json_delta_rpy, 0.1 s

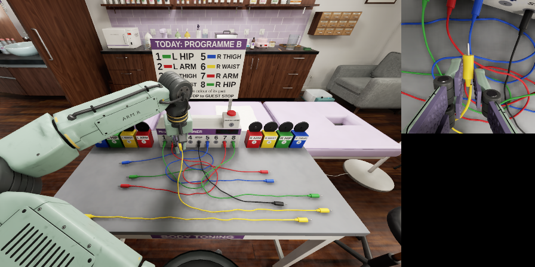R 652 77 119, 16 5 -99, 25 -97 0, 12. Base. Head 0 39. Camera 242 0 512, 78 0 -63, 0 -100 0

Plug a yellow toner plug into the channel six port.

{"arm": {"position": {"x": 4.9, "y": -27.1, "z": -4.7}, "rotation": {"roll": 0.0, "pitch": 0.0, "yaw": -4.3}, "grip": 0.00}}
